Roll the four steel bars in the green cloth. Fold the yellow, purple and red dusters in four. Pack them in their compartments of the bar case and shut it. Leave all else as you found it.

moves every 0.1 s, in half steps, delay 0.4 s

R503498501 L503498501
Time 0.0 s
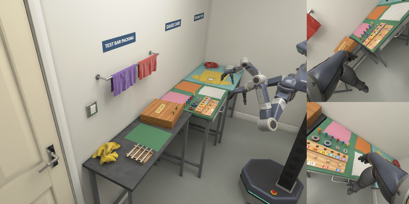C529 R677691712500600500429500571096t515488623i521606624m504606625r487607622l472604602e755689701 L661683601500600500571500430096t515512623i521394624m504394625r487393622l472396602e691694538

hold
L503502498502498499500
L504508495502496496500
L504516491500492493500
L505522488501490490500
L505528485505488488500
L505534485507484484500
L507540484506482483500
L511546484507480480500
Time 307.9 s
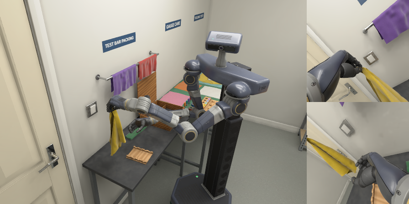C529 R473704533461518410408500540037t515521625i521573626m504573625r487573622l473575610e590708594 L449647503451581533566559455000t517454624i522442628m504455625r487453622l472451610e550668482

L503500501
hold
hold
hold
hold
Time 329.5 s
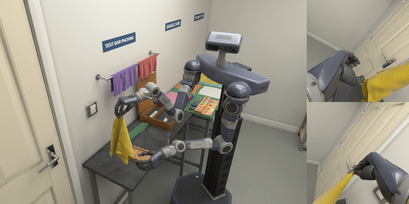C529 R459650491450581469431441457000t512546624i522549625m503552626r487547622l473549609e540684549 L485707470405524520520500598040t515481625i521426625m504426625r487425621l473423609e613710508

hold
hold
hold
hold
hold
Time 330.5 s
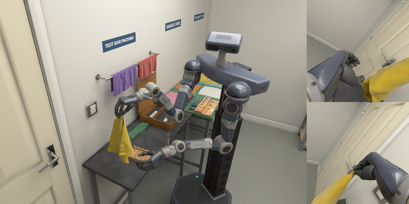C529 R459650491450581469431441457000t512546624i522549625m503552626r487547622l473549609e540684549 L485707470405524520520500598040t515481625i521426625m504426625r487425621l473423609e613710508

hold
hold
hold
hold
hold
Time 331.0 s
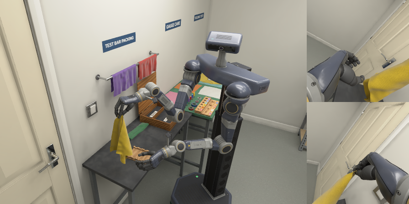C529 R459650491450581469431441457000t512546624i522549625m503552626r487547622l473549609e540684549 L485707470405524520520500598040t515481625i521426625m504426625r487425621l473423609e613710508

hold
hold
hold
hold
hold
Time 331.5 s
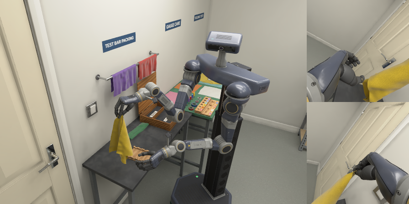C529 R459650491450581469431441457000t512546624i522549625m503552626r487547622l473549609e540684549 L485707470405524520520500598040t515481625i521426625m504426625r487425621l473423609e613710508

hold
hold
hold
hold
hold
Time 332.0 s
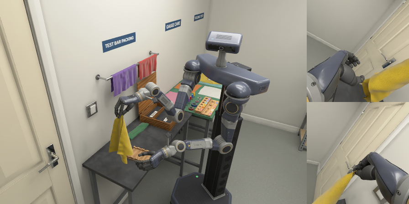C529 R459650491450581469431441457000t512546624i522549625m503552626r487547622l473549609e540684549 L485707470405524520520500598040t515481625i521426625m504426625r487425621l473423609e613710508

hold
hold
hold
hold
hold
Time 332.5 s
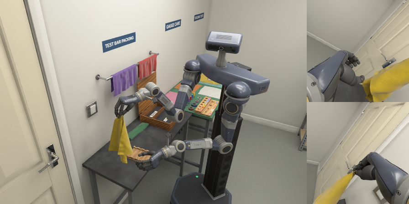C529 R459650491450581469431441457000t512546624i522549625m503552626r487547622l473549609e540684549 L485707470405524520520500598040t515481625i521426625m504426625r487425621l473423609e613710508

hold
hold
hold
hold
R504498502500494500500 L500498500500502500500
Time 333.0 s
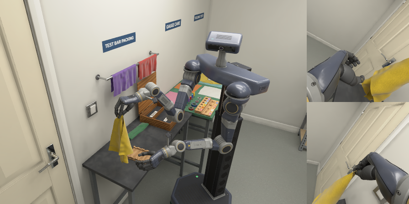C529 R459650491450581469431441457000t512546624i522549625m503552626r487547622l473549609e540684549 L485707470405524520520500598040t515481625i521426625m504426625r487425621l473423609e613710508

R504498502500488500500 L501498497500506500500
R501500502500484500500 L500500496500510500500
R501500502500480500500 L498500492500510500500
R503500501500476500500 L498498489500512500500
R503498501500474500500 L498496489499514498500
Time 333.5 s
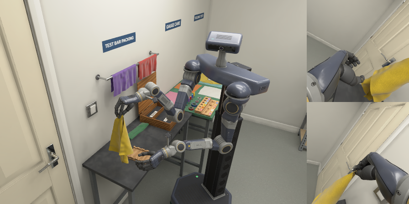C529 R459650491451581468433441455000t512546624i522549625m503552626r487547622l473549609e540684549 L485707470405524521522500598040t515481625i521426625m504426625r487425621l473423609e612710508

R503498501500472500500 L498498489499514498500
R503498501497472499500 L498496489498514501500
R503498501497474499500e484492505 L498496489498514501500
R503498501500474500500 L498496489500514500500
R504498500500472500500 L498498489500514500500
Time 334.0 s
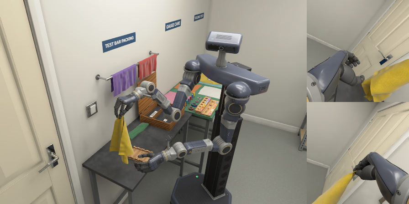C529 R459650490459581459444442442000t512546624i522549625m503552626r487547622l473549609e536684552 L484707467408525532532499595040t515481625i521426625m504426625r487425621l473423609e611710506

R503498501500472500500 L497496490500514500500
R503498501500472500500 L497496490500514500500
R503500501500472500500 L497496490498516501500
R502498499497474499500 L498496489498516501500
R502498499499474498500 L498496489500514500500
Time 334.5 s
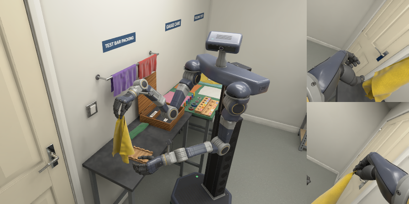C529 R460650489471581449460441430000t512546624i522549625m503553626r487547622l473549609e531682554 L483706464413525543545500589040t515481625i521426625m504426625r487425621l473423609e607710504

R503498501500474500500 L498498489500512500500
R503498501498478501500 L498498492500510500500
R503498501498482501500 L499498494500508500500
R503498501500486500500 L500496496500508500500
L501498497
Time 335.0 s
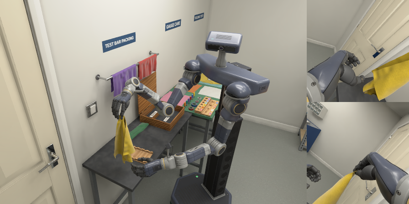C529 R461650489485581443479441422000t511546624i522548625m503553626r487547622l473549609e525677555 L482706462420524555557500582040t515481625i521426625m504426625r487425621l473423609e600709502

hold
hold
hold
hold
hold
